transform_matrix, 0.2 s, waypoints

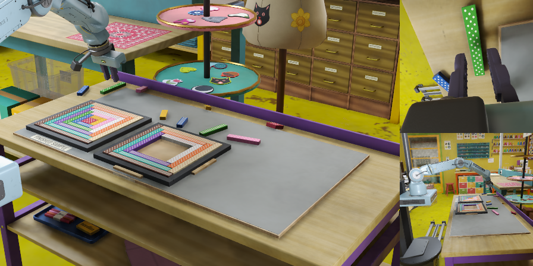R 770 241 762, 28 1 -96, 3 -100 0, 24. Base. Camera -443 -1038 1352, 72 55 -41, 61 -80 -1
matrix: 0.961 0.028 0.277 0.770 0.026 -1.000 0.012 0.241 0.277 -0.004 -0.961 0.762; gripper: 0.024
base: 0.000 0.000 0.000

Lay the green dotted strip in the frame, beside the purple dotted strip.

matrix: 0.961 0.027 0.276 0.772 0.025 -1.000 0.012 0.240 0.276 -0.005 -0.961 0.752
